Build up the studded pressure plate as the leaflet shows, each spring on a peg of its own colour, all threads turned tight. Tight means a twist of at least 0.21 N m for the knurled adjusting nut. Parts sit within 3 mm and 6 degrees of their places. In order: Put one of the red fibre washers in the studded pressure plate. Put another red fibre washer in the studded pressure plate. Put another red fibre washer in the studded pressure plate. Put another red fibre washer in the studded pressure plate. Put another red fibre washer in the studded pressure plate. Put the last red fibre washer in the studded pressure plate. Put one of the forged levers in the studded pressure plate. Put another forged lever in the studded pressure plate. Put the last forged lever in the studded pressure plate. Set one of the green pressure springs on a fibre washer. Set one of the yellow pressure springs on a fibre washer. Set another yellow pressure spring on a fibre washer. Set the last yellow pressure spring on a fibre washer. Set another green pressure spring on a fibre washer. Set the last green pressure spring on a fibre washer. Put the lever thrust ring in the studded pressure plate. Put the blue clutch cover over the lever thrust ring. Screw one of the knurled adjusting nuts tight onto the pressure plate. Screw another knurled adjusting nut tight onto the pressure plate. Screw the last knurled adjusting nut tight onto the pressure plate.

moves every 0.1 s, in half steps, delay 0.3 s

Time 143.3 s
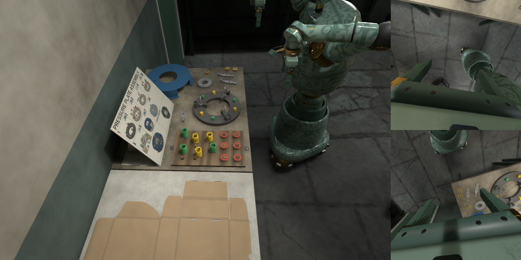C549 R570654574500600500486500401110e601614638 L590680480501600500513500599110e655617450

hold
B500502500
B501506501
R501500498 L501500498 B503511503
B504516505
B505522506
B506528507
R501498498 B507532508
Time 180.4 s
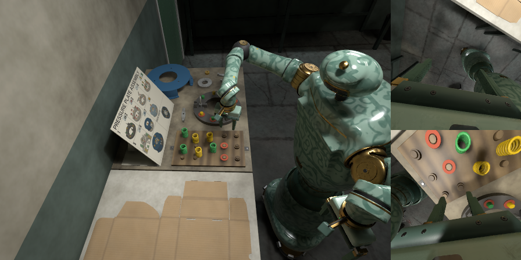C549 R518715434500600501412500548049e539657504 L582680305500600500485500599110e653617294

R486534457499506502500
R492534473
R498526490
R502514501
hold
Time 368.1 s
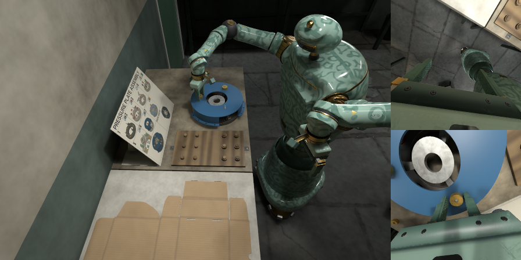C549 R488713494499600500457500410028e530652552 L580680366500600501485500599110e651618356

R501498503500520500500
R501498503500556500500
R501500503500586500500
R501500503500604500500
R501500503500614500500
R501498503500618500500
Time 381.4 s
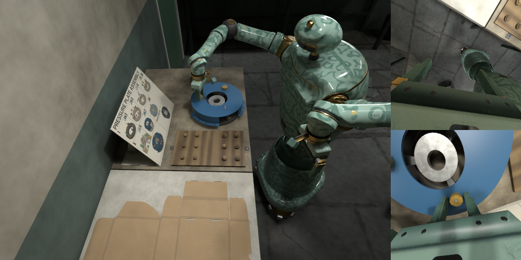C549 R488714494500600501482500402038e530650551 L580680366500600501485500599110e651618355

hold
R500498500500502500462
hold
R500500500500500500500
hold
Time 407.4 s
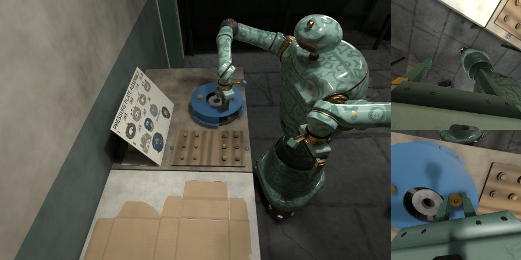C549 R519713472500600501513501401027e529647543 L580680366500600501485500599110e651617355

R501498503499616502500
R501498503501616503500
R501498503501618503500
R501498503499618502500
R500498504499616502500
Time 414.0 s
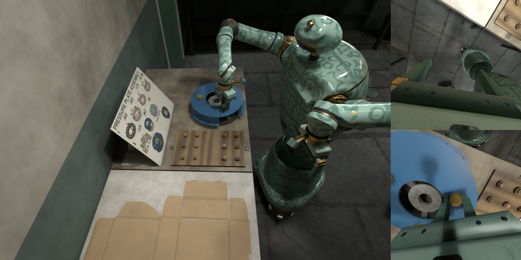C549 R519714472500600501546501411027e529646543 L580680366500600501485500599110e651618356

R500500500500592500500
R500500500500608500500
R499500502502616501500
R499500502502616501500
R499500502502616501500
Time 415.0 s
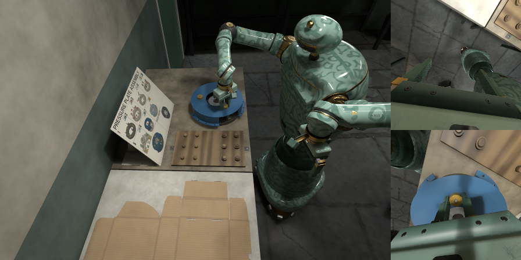C549 R519714472500600500407500463027e528652544 L580680366500600501485499599110e651618356

R501498503502616501500
R501498503502616501500
R503498503502616501500
R503498503502618501500
R503498503502618501500
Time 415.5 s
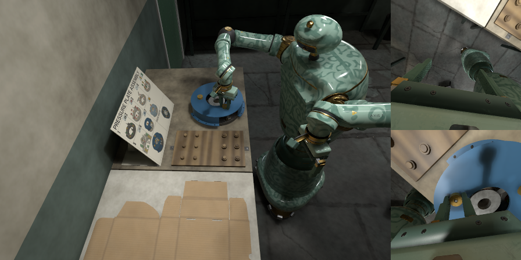C549 R519714472500600500425500567027e527658544 L580680366500600501485500599110e651618356

R503498503502616501500
R502498501502616501500
R502498501502616501500
R502498501502616501500
R502498501502616501500
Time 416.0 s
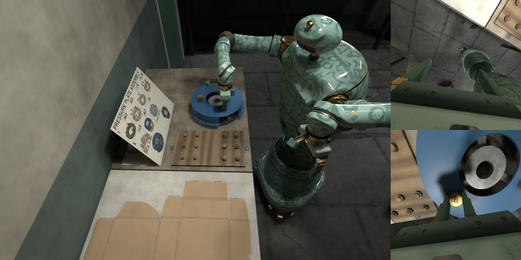C549 R519714472500600500527500596027e526665544 L580680366500600501485500599110e651618356

R502498501500616500500e500534496
R502498501499614502500
R500498500499602502500
R500498500500582500500
R500498500500546500500
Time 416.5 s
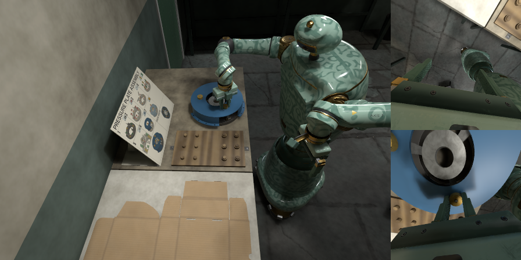C549 R519714472500600501598500519027e526673543 L580680366500600501485500599110e651618356

hold
R500498500500502500500
hold
hold
R500498500500500500511
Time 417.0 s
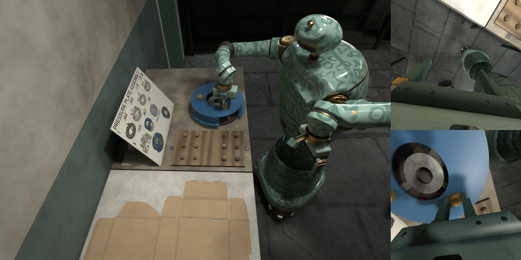C549 R519714472500600501595500470027e526676542 L580680366500600501485500599110e651618355

hold
hold
hold
R502500501500494500500
R500500500500466500500
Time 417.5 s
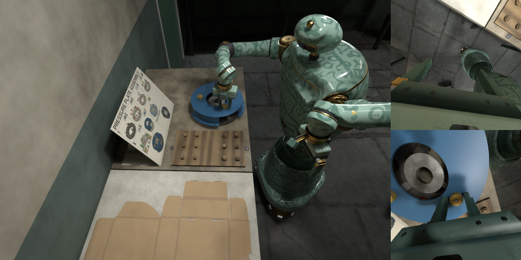C549 R519714472500600501595500469038e526675542 L580680366500600501485500599110e651618355

R500500500500434500500
R502498501500408500500
R502498501500390500500
R500498500500384500500
R500498500501384498500
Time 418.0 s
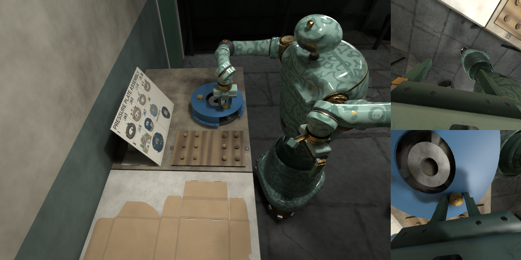C549 R519714472500600501599500514038e526672543 L580680366500600501485500599110e651618355

R502500501501384498500
R502500501498384499500
R502498501498384499500
R502498501500384500500
R500498500500384500500e502484501
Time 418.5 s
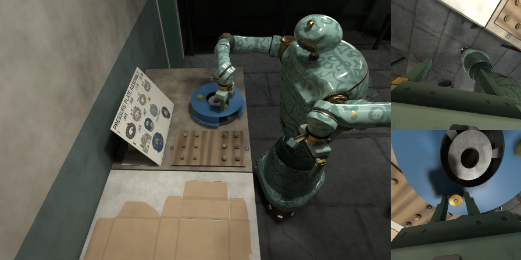C549 R519714472500600501531499595038e526663544 L580680366500600501485500599110e651618355

R500500500500384500500
R500500500500384500500
R502498501501384498500
R502498501501384498500
R502500501499384497500
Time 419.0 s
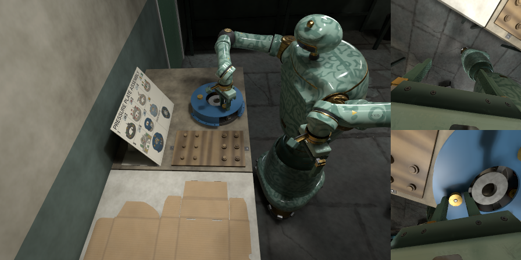C549 R519714472500600501429499570038e527658544 L580680366500600500485500599110e651617355

R502500501499384497500
R500498500498384499500
R501498498500382500500
R500498500500384500500
R500498500500384500500
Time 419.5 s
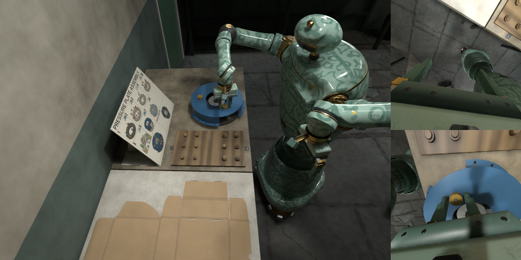C549 R519714472500600501405500467038e528652544 L580680366500600501485500599110e651617355

R502500501501384498500
R502500501501384498500
R500498500499386497500
R500498500499400497500
R502500501500420500500
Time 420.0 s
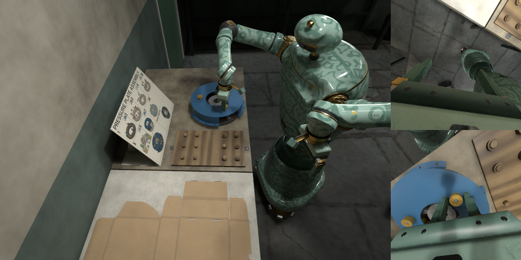C549 R519714472500600501488501401038e529647543 L580680366500600501485500599110e651617355

R502500501500452500500
hold
R500498500
hold
R502498501500500500462
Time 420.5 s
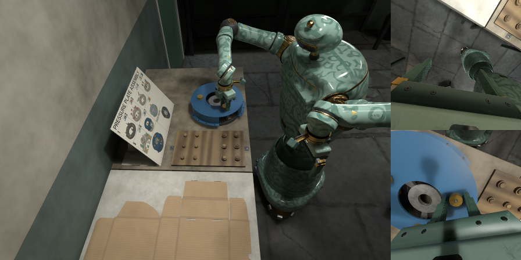C549 R519714472500600501547501411038e529645542 L580680366500600501485500599110e651617355

R502500501
hold
hold
R502500501500506500500
R502500501499534502500
R502500501499566502500
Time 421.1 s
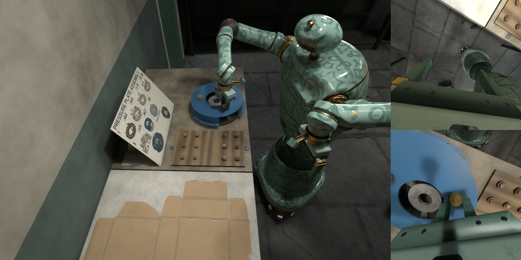C549 R519714472500600501546501411027e529645542 L580680366500600501485500599110e651617355

R500500500502592501500
R500500500502608501500
R500500500501614503500
R502500501501616503500
R501500503501618503500
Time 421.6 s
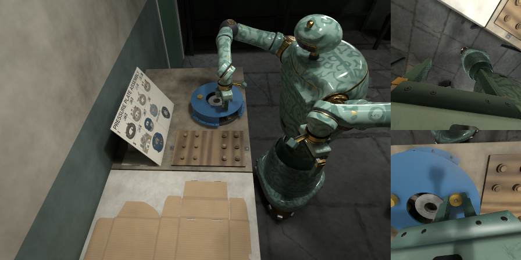C549 R519714472500600501492501400028e529647543 L580680366500600501485500599110e651617355

R501500503500618500500
R501500503500616500500e495526502
R501500503501616503500
R501500503501616503500
R501500503499616502500
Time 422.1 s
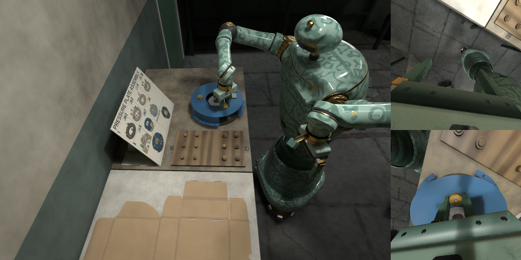C549 R519714472500600501407500463027e528652543 L580680366500600501485499599110e651617355

R501500503499618502500
R501500503502618501500
R501500503502616501500
R502500501502616501500
R502500501502618501500
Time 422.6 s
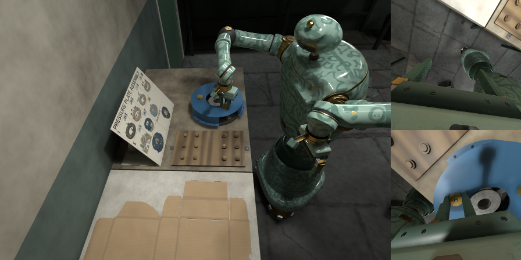C549 R519714472500600501425500567027e527658544 L580680366500600501485500599110e651617355

R502500501501616503500
R502500501501616503500
R502500501502616501500
R502500501500616500500
R502500501500616500500
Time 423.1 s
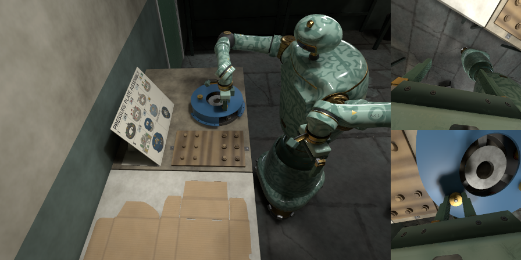C549 R519714472500600501526499596028e526664544 L580680366500600501485500599110e651617355

R500500500500618500500
R500498500499614502500
R500498500499600502500
R500500500500582500500
R500500500500548500500e500520496
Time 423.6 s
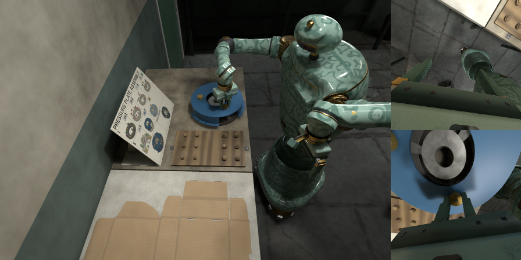C549 R519714472500600501598500519027e526672543 L580680366500600501485500599110e651618355

R500500500500518500500
hold
hold
R500500500500502500510
hold
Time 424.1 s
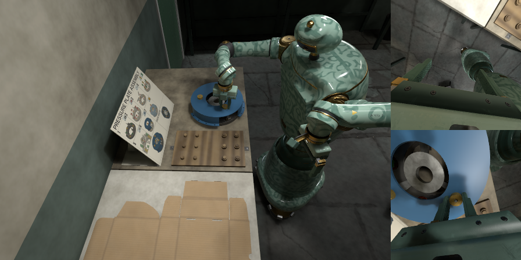C549 R519714472500600501596500471029e526675542 L580680366500600501485500599110e651618356

hold
hold
R502496501
R500486500
R499474502
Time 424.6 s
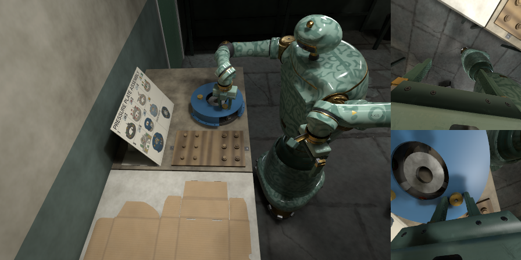C549 R519714472500600501596500471039e526675542 L580680366500600501485500599110e651618356

R493456506
R486444512500498500507
R472450519500486500500
R458466528500474500500
R445484537500468500500
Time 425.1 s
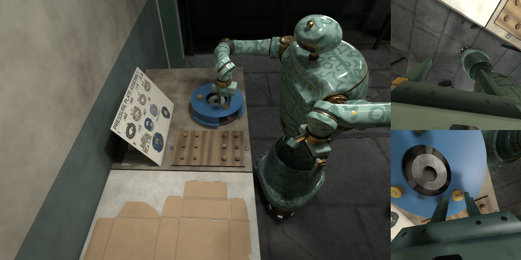C549 R517705473500600501596500471046e526669543 L580680366500600501485500599110e651618356

R436494544499466502500
R431498545499466502500
R433498545500466500500
R437502541500466500500
R443506537499468502500
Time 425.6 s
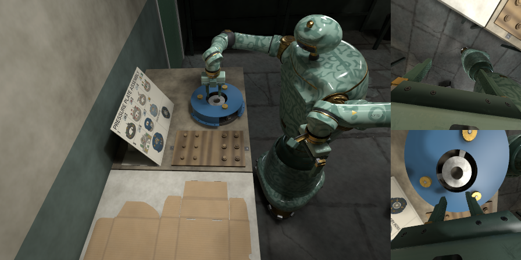C549 R502701484500600500600500500046e528662549 L580680366500600501485500599110e651618356

R457516530499476502500
R472526521501488503500
R485530511502496501500
R495526502
R500514500
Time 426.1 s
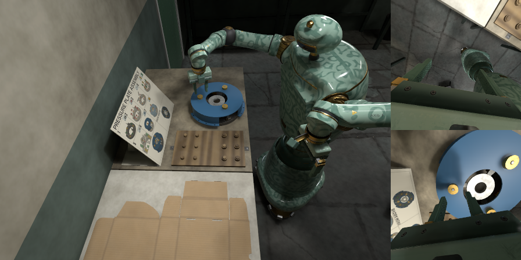C549 R488704493500600500597500524046e529661552 L580680366500600501485500599110e651618356

R502504501499500502500
hold
hold
hold
R503504499
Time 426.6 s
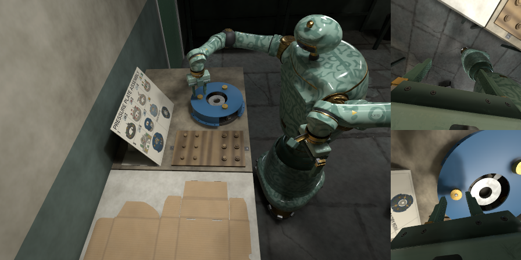C549 R487708493499600500597500525046e529663552 L580680366500600501485500599110e651618356

R503510499
R502518501
R502522501
R500520500
R500514500
hold
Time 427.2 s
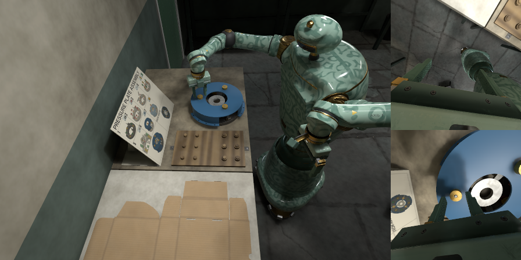C549 R488711493500600500597500525046e529666553 L580680366500600501485500599110e651618356

hold
R502498501500500500460
R502498501500500500460
R500500500500500500460
R500500500500500500490
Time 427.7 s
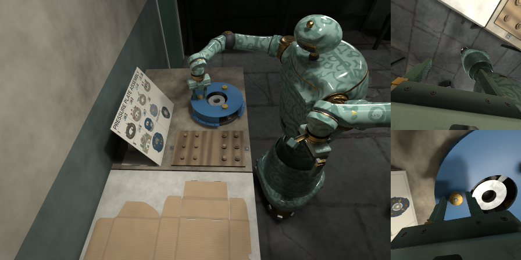C549 R487714493499600500597500525046e529667553 L580680366500600501485500599110e651618356

R500500500500500500490
R500500500500500500490
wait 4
R500500500500524500500
R500500500500548500500
R500500500500536500500
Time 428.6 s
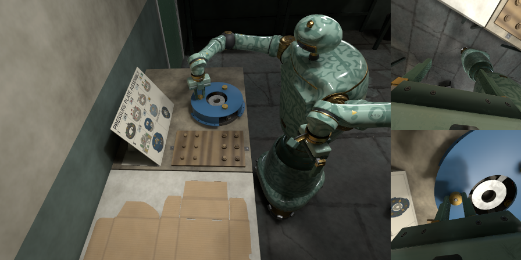C549 R488714493500600500597500524028e529667553 L580680366500600501485500599110e651618356

R500500500500514500500
hold
hold
R500500500499504502511
hold
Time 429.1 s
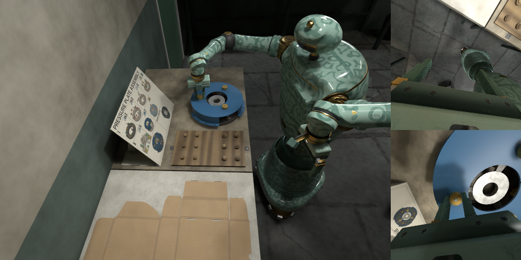C549 R487714493500600500600500502028e528668553 L580680366500600501485500599110e651618356

R502498501500502500500
hold
R500492500
R500484500
R502472501
R502462505
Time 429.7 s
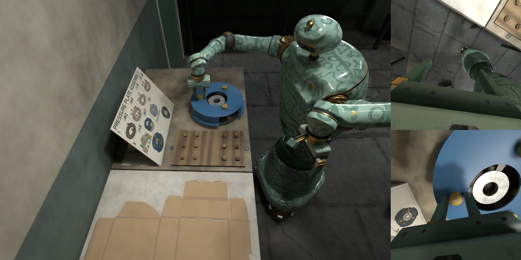C549 R488714493499600500600501501039e528668553 L580680366500600501485500599110e651618356

R506458522500500500540
R511460546500500500540
R517464568500500500535
R520466585
R522468592
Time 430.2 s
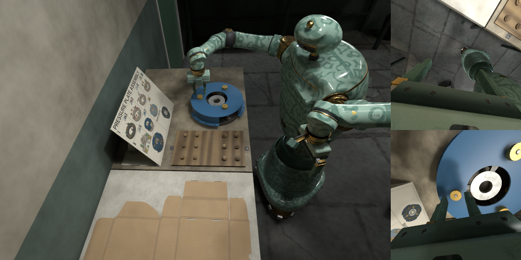C549 R488705497499600500600501501070e530662557 L580680366500600501485499599110e651618356

R523470594
R523472594
R523474594
R522478596
R522480596
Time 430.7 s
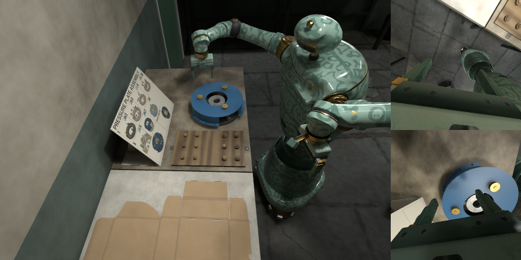C549 R494696521499600500600501501090e542658575 L580680366500600501485499599110e651618356

R520484591
R519490582
R516500564
R510508539
R503510519
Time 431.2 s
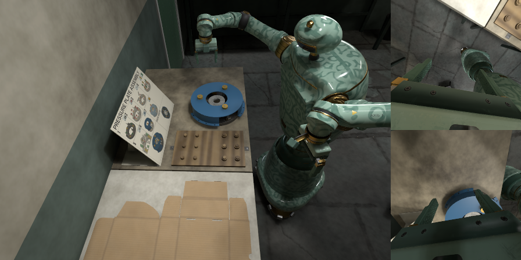C549 R500691546499600499600501501090e557657589 L580680366500600501485499599110e651618356

hold
hold
hold
hold
hold
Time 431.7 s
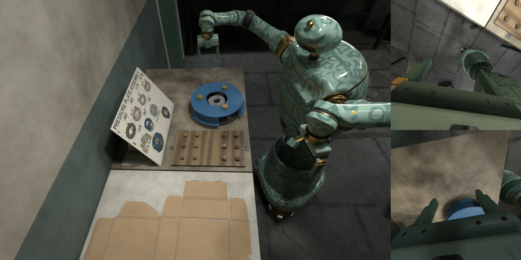C549 R501692554500600500600500501090e560658591 L580680366500600501485500599110e651618356

hold
hold
hold
hold
hold
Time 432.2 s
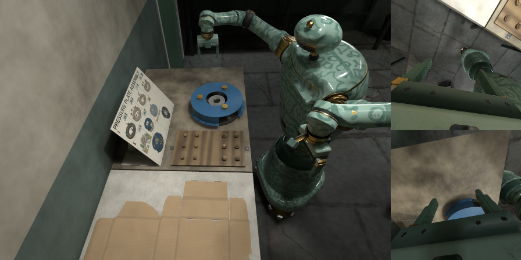C549 R501692554500600500600500501090e560658591 L580680366500600501485500599110e651618356

hold
hold
hold
hold
hold
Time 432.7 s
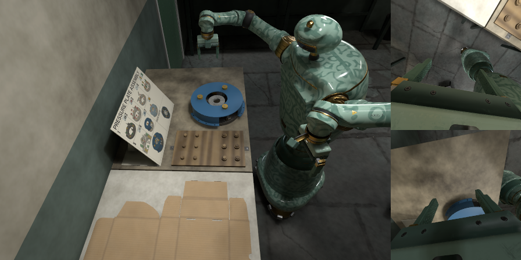C549 R501692554500600500600500501090e560658591 L580680366500600501485500599110e651618356

done
